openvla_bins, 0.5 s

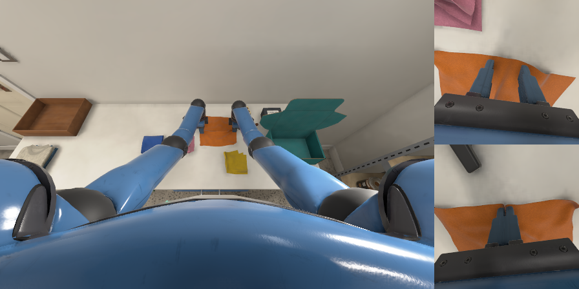R 118 -98 981, 0 46 89, 0 89 -46, 2. L -102 -105 975, 0 46 89, 0 -89 46, 42. Base. Head 0 63. Camera 842, 0 -46 -89

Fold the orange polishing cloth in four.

128 128 128 128 128 128 0 128 126 134 128 128 128 122 128 128 128 128 128
